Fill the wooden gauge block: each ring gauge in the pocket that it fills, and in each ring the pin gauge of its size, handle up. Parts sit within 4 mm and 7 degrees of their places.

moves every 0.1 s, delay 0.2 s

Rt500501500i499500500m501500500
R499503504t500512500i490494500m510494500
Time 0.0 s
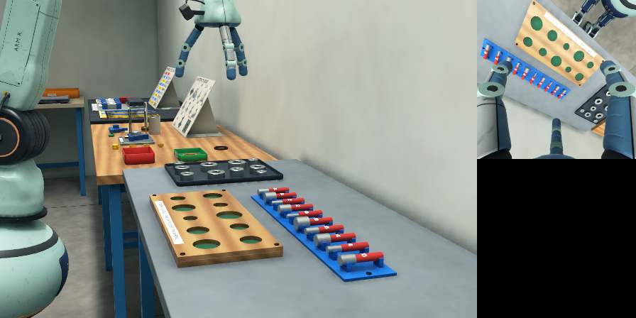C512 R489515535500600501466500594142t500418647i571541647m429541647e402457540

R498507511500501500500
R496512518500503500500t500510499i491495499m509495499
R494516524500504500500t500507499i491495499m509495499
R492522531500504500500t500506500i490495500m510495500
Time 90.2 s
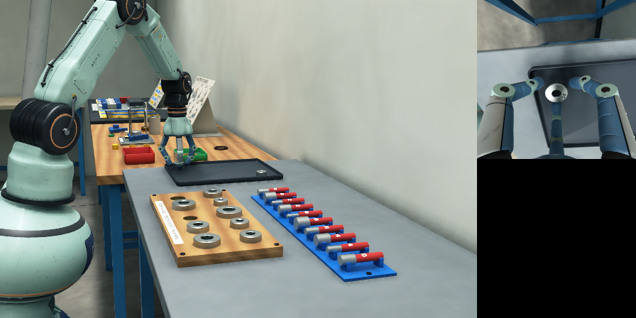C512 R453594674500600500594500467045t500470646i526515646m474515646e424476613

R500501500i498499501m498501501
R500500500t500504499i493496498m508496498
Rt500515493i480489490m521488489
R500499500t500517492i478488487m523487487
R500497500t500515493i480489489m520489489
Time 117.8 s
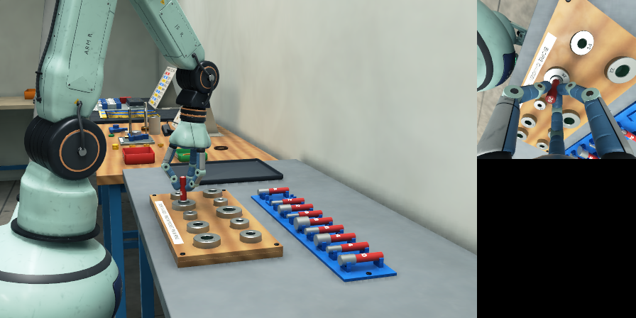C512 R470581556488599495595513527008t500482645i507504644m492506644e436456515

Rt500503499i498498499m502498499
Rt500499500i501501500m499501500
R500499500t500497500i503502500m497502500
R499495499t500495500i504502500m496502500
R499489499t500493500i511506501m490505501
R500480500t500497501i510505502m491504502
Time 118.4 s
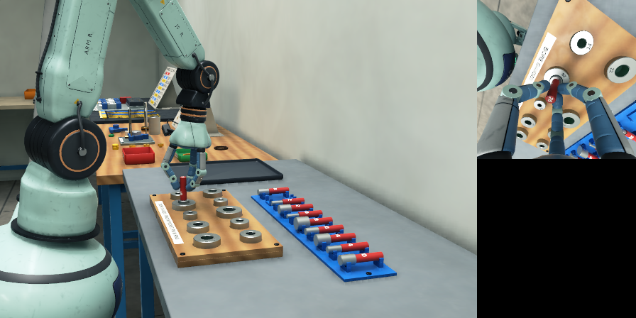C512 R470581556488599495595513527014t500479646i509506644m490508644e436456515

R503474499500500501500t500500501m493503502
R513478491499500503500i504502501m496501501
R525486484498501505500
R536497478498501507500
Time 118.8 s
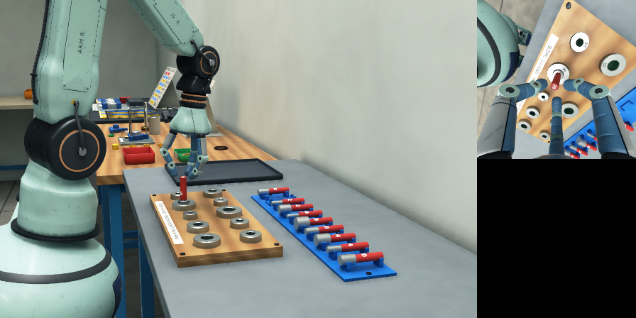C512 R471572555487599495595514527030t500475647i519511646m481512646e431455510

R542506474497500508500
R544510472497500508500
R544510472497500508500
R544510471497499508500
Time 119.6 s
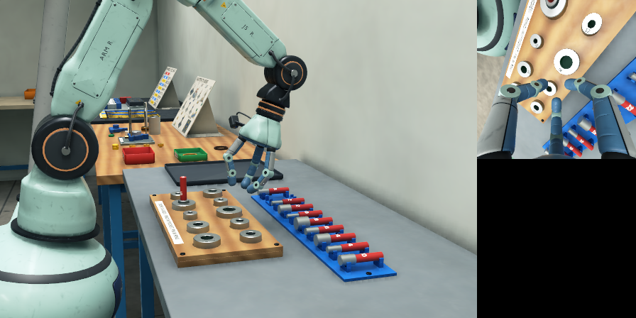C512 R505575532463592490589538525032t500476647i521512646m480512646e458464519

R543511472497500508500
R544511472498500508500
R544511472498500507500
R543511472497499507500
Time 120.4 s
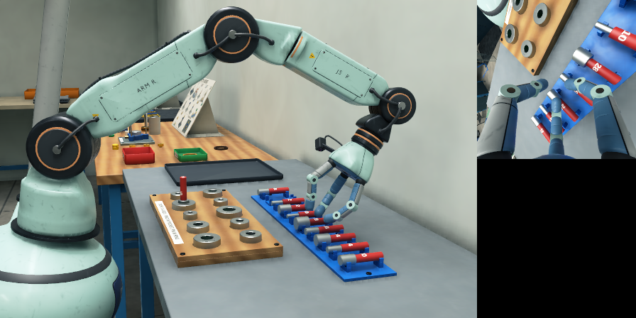C512 R543583508442580484577560522032t500476647i521512646m480512646e496498515

R512504492
R505502497
hold
hold
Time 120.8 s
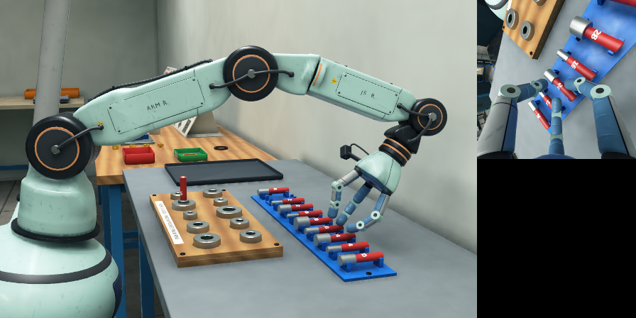C512 R551585502438577483574564521032t500476647i521512646m480512646e505515512

hold
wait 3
R500504500500500501500t500503499i497499499m502499499
R500508499t500507498i492496497m507496497
R501510498t500502499i497499499m503499499
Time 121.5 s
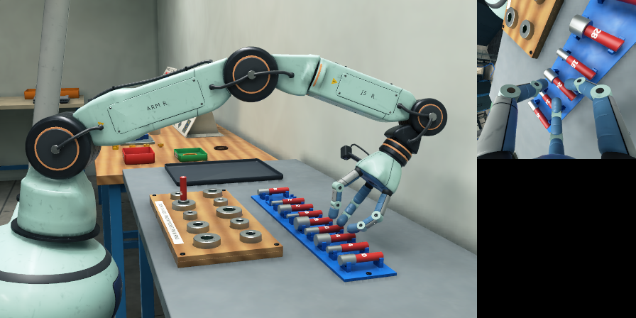C512 R551585502439577483574564521032t500476647i521512646m480512646e505515512

R501511499t500505498i494496497m507496497
R500512499t500497501i503502502m497502502
R500511500
R500509500
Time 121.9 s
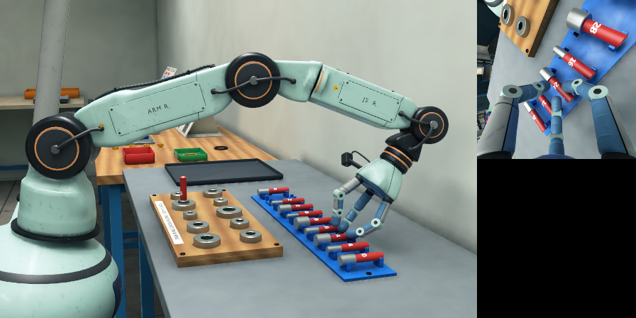C512 R551589502438576483574564521021t500481645i515509644m485509644e506518512

R500507500t500499501i502501501m498501501
hold
Ri503501501
Ri504501501
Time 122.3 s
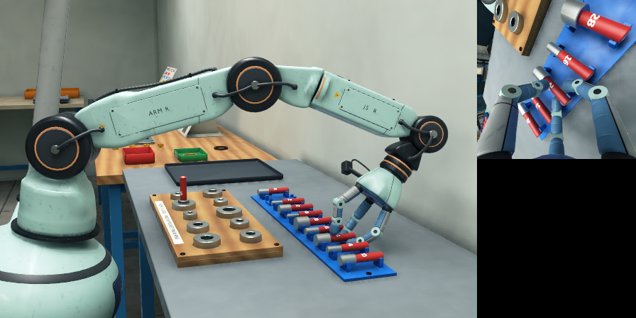C512 R551593502438577483574564521026t500478646i516511646m482511646e507520512

Rm498500501
Ri499497501m503497501
Ri498497501m503497500
Ri497497500m505497500
Ri495497500m505497500
R500502500i495497500m505497500
Ri495497500m505497500
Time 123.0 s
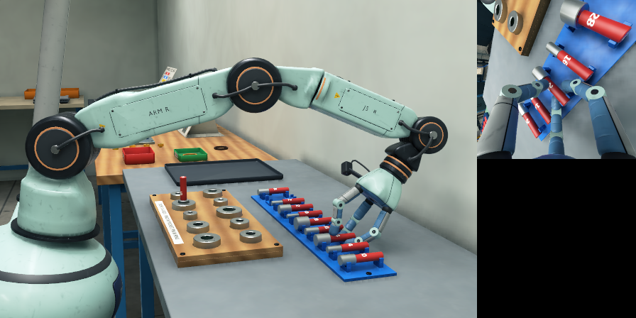C512 R551593502438576483574565521022t500478647i515508647m485509647e507520512

Rt500503499i497499498m504498498
Rt500507497i493497495m507496495
R499501500t500508497i492496495m509495494
Rt500508497i491495495
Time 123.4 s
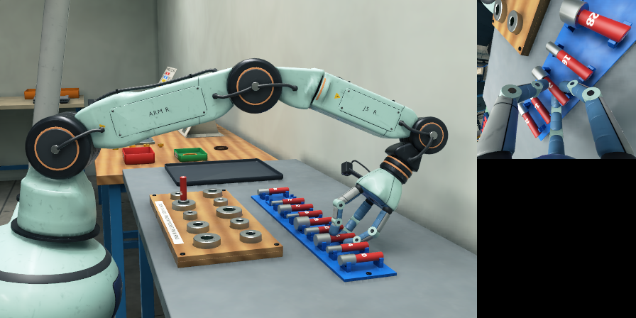C512 R551593502438576483574565521018t500477647i512507647m488507648e507521512

Rt500509497i491494494m510494494
Ri490493494
hold
hold
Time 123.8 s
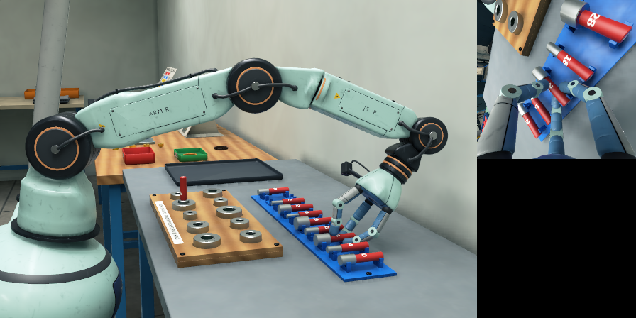C512 R551593502438576483573565521017t500478646i512507646m488507647e507520512

R500496500
R500490500
R500483500
R500478500
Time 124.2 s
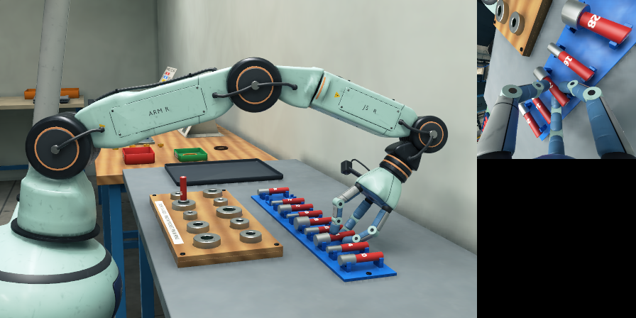C512 R551592502438576483573565521015t500480646i512506646m489506646e507520512

R499475500t500505498m510495495
R496473500500500499500i490497495
R483473498501500495500
R467474497503500491500
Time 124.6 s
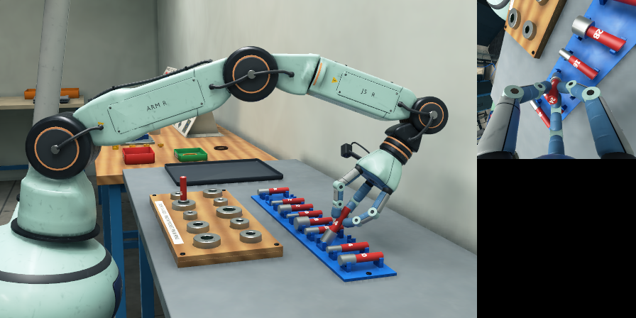C512 R551583502438577483574564521011t500483645i510504645m490505645e505515512

R455478496504500488500
R449485496504500487500
R447490496504500487500i491498496
R446494495504500486500m509496495
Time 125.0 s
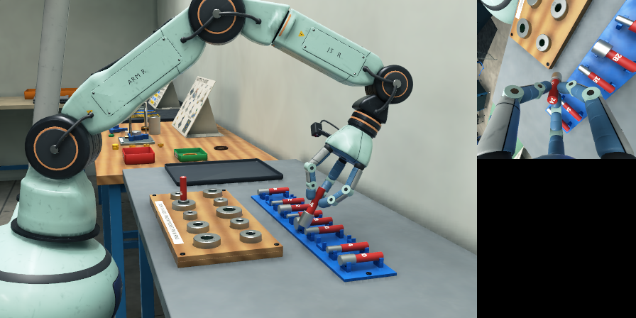C512 R536573500450586486582552523011t500483645i510504645m490505645e490489511

R445497495504500486500
R445498496504500486500i493496496
R446500496504500486500
R447501496504500487500
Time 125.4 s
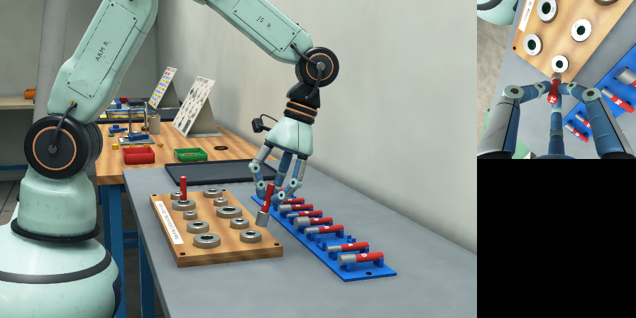C512 R512571498470595491591531526010t500482645i508506645m491505645e462466510

R453501496504500489500
R461502496503500491500
R473502498502500493500
R484501499501500496500
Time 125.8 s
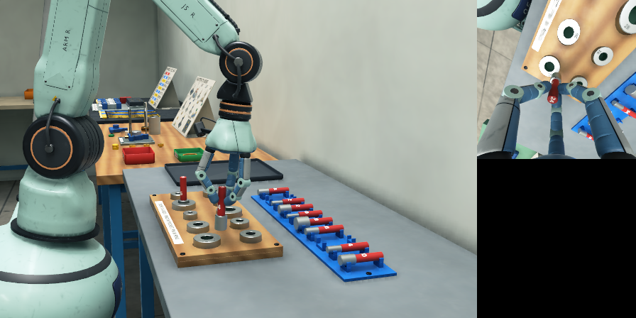C512 R491572496490599497596511527010t500482645i508506645m491505645e434456511

R493500499
hold
hold
Rt500507497i492494495m509495495
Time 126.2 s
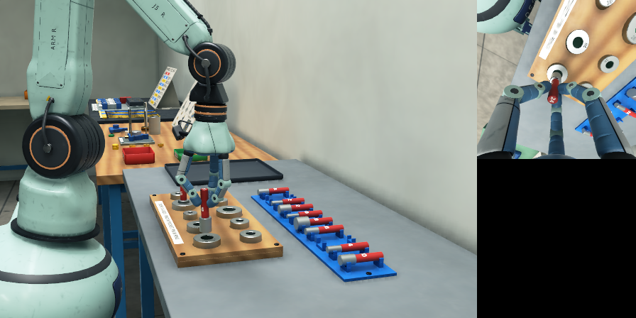C512 R485573496495600498596505527010t500482645i509506645m491505645e423454512

Rt500509496i489492493m512493493
hold
R500500500
hold
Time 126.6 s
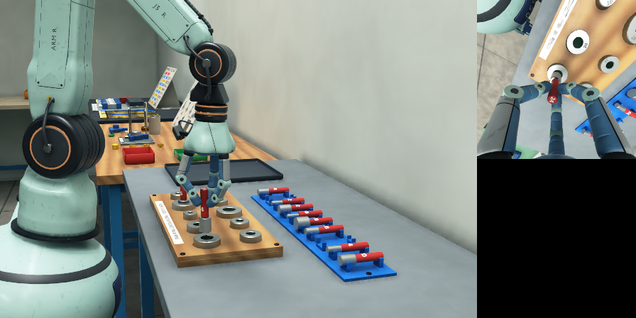C512 R485573496495600498596505527009t500482645i508505645m491505645e423454512

hold
R502503500501500501500
R504507500501500502500
R503509500
R501508500
R500509500
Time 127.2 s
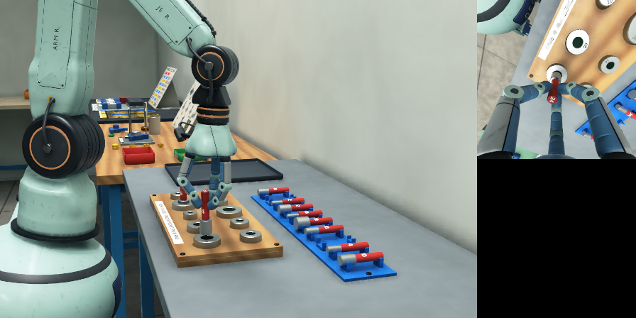C512 R486574496493600499596507527009t500482645i508505645m492505645e426455512

R500511500
R500511500
R500509500
R500505500
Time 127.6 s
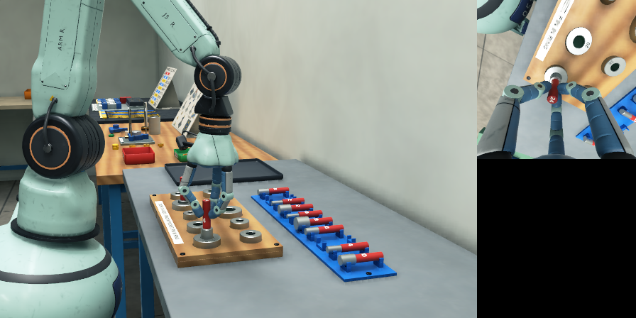C512 R486579496493600499596507527009t500482645i508505645m492505645e430455511

hold
Rt500510495i490492493m511493493
hold
R500500500t500508496i492494495m508495495
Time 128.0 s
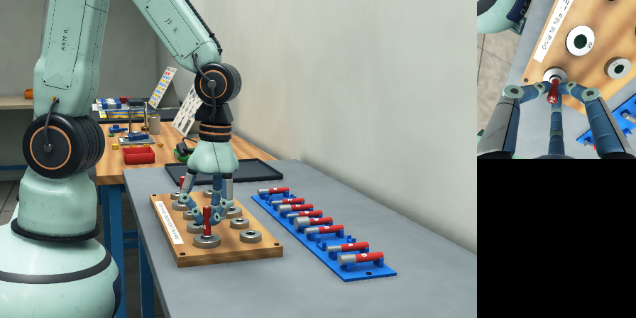C512 R486581496493600499596507527009t500482645i508505645m492505645e433455511

Rt500502499i497498498m503498498
R500501500t500499500i501501500m499501500
Rt500497500i503502500m497502500
R500499500t500495500i504503500m496502500
R500494500t500493501i510506501m490506501
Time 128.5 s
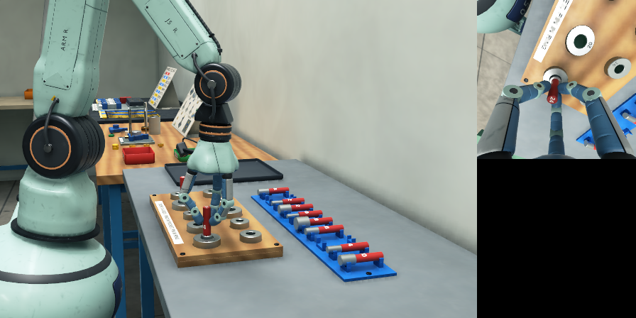C512 R486581496493600499596507527012t500481645i510506645m490506645e433455511

R500487500t500496501
R500478500t500500501m493504501
R503473500500500501500i503502501
R519480498499500505500
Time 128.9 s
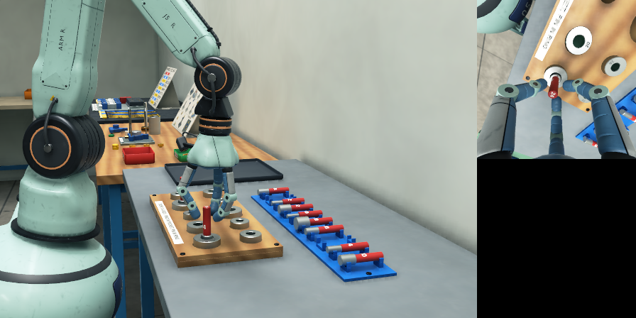C512 R486577496493600499596507527030t500475646i518511646m482511646e430455511

R537492497497500509500
R550505496496500512500
R554512495496500513500
R554514495496500512500
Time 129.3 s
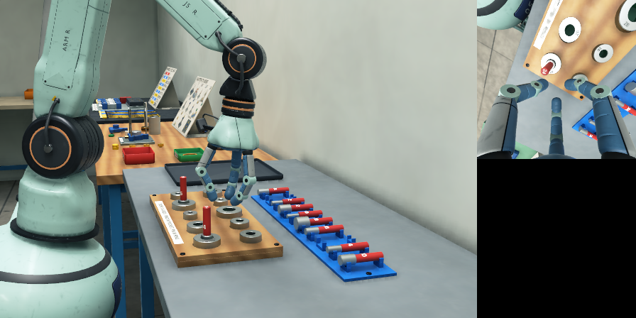C512 R497571495484599496595516527031t500476647i520512646m480512646e435456510

R555515495496500512500
R554515495496500512500
R555515495496500512500
R555514495496500512500
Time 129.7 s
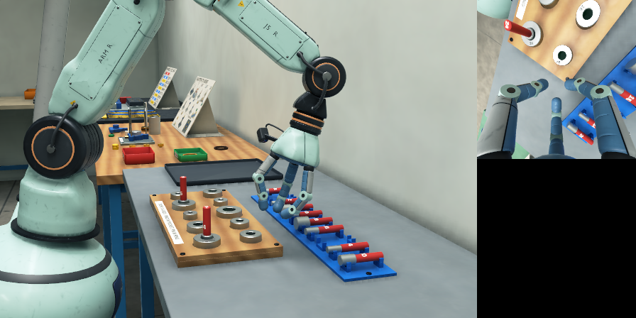C512 R520576493465593491590537525031t500476646i520512646m480512646e466468508

R553514496496500512500
R548514496497499510500
R541512496497499509500
R528508497498500506500
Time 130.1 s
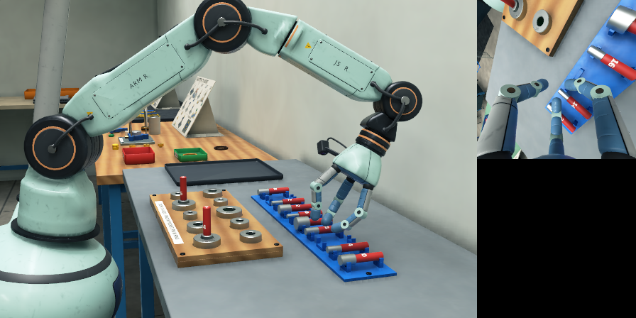C512 R543582491448584486581554523031t500476646i520512646m480512646e493493506

R516505499499500503500
R507502499499500501500
hold
R500500500500500500500
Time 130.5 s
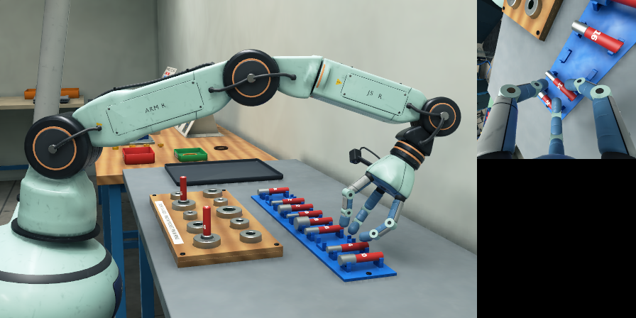C512 R554585490441579484576561522031t500476646i520512646m480512646e506517506

hold
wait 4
R500504499t500502499i498498499m502499499
R500507498t500506498i493495497m507496497
R500510498t500502499i498498499m502499499
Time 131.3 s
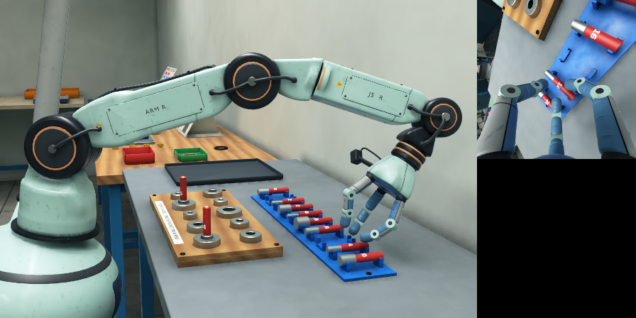C512 R554585490441579484576561521031t500476646i520512646m480512646e506518506

R499512499t500505499i494496498m506496498
R500512500t500499501i500500501m499500501
R500510500t500503499i495498498m504498499
R500509500t500497501i505503502m496503502
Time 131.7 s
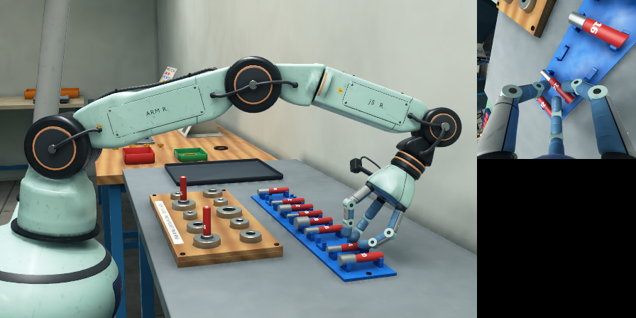C512 R554590489441579484576561521020t500481645i515508644m485509644e507520505

R500507500
R500504500m496503502
Rt500498501i504503502m498501501
Rt500498501
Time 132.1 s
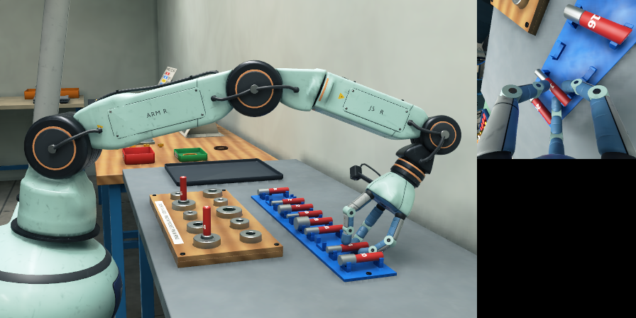C512 R554593489441579484576561521024t500479646i516509645m482511646e507521505

Ri505503502
Ri499499501m502498501
Ri497499501m503498501
Ri497498500m504497500
Ri495497500m505497500
Ri495497500m505497500
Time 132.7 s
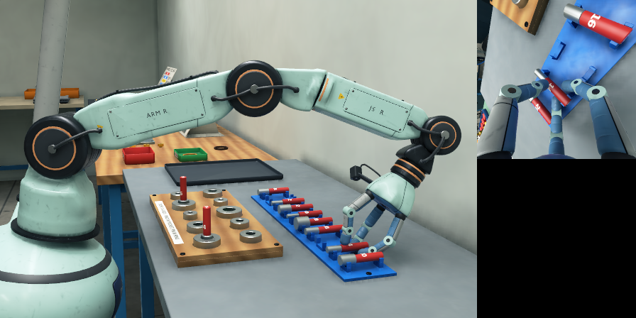C512 R554593489441579484576561521024t500477646i516509647m483510647e507521505

Rm505497500
Rt500503499i497498498m504498498
Rt500507497i493497495m507496495
R500501500t500509497i491496494m509495494
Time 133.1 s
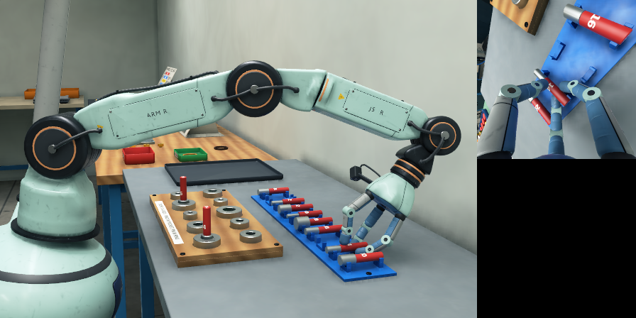C512 R554593489441579484576561521019t500476647i512507648m487507648e507521505

Rt500509497i490495494m510495494
hold
Rm510495494
hold
hold
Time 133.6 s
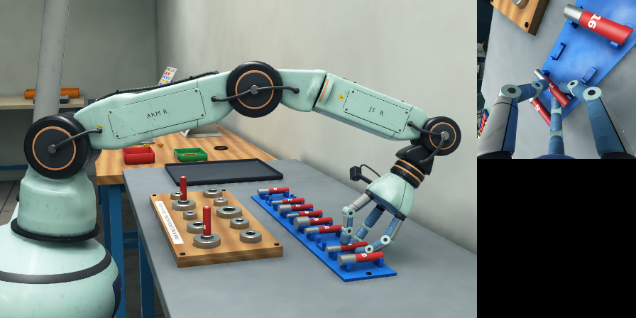C512 R554593489440579483576562521017t500478646i512506646m488507646e507522505

R501496500
R500489500
R500482500
R499477501i490495495m510495495
R493475507500501498500t500503499i489496495m510496495
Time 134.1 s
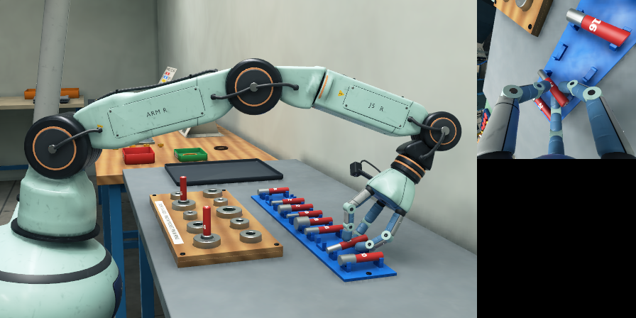C512 R554590489441579483576562521014t500482645i511505646m488506646e507520505

R484475515501500496500i490497495m510497495
R473479525502500494500m509497496
R464484533503500492500i492498496
R461488537503500491500t500504498m507497497
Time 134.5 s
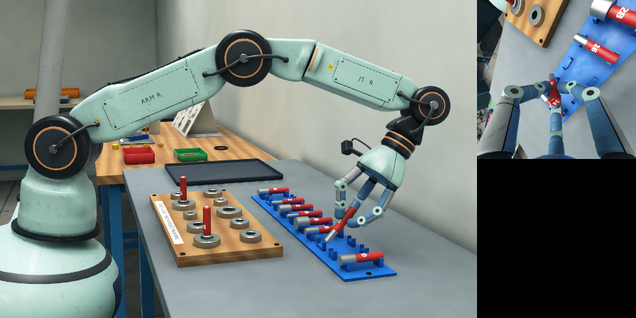C512 R549580494444582484579558522011t500482645i509504645m490505645e502508507

R460490538503500490500
R460493538503500490500
R460494538503500491500i494496497
R460495538503500491500
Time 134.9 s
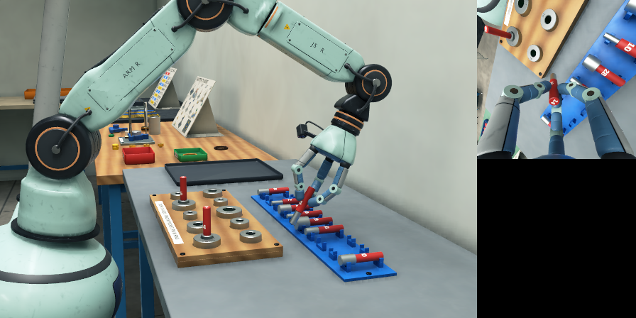C512 R532576510457589488586545524010t500482645i508505645m491505645e484483513

R460496538503500490500t500505498
R460497538504500490500m506497497
R460498538504501491500
R460499538503501491500
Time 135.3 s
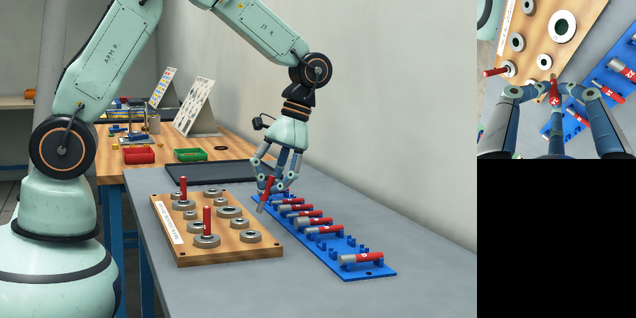C512 R515574526471595491592531526010t500482645i509505645m491505645e464468517

R461499537503500491500i494496496
R460499538504500491500
R460499538504500491500
R461498538503500491500
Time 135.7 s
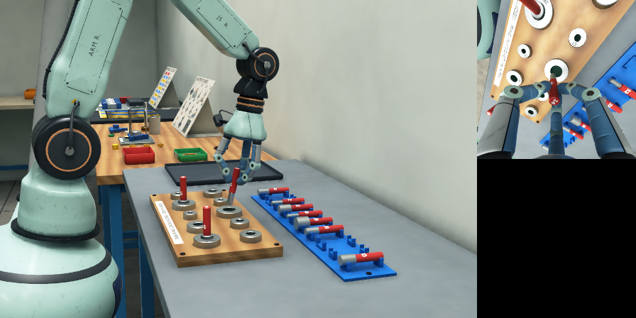C512 R497574543485599495595516526010t500482645i509505645m491505645e446459517

R461498538504500491500
R460498538504500490500
R462498537503500491500
R466498534503500492500
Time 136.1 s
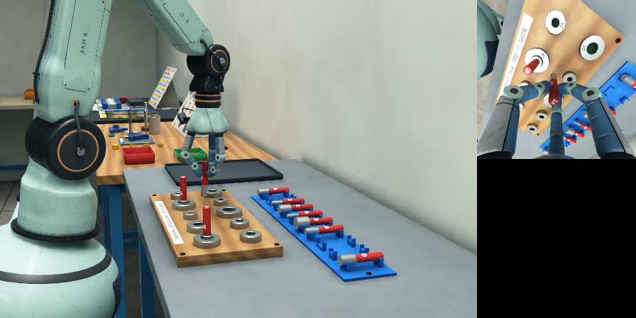C512 R480573559500600499596501526010t500482645i509505645m491505645e434456513

R473498528503500494500
R480499521503500496500
R486499514502500497500
R493499507
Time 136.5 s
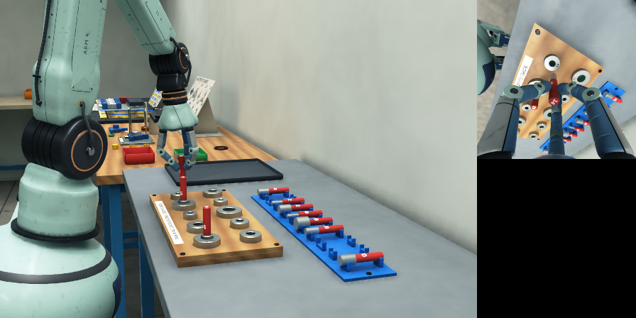C512 R466573572511599503596488526010t500482645i509505645m491505645e431455509

Rt500505497m505496497
hold
hold
hold
